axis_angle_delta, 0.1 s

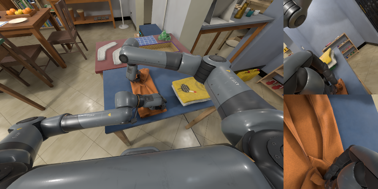R 583 -33 35, 42 -40 -81, -59 55 -58, 0, tips 16 42 121, 24 55 124, 6 56 124, -13 54 121. L 351 -136 28, 6 -47 -88, -13 87 -47, 0, tips 17 -43 121, 24 -57 125, 6 -56 123, -13 -54 121. Camera 122 -7 499, 57 -6 -82, -10 -99 0

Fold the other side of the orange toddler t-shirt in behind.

right position: 0.2 0.0 0.4; rotation: -0.25 -0.23 0.94 0.1; gripper: 1.2; thumb: 0.0 -0.9 0.2; index: 0.0 0.5 0.1; middle: 0.0 0.4 0.1; ring: -0.1 0.6 0.0
left position: 0.0 -0.1 0.3; gripper: 1.3; thumb: 0.0 1.0 0.2; index: 0.0 -0.4 0.0; middle: 0.0 -0.4 0.1; ring: -0.1 -0.7 0.0
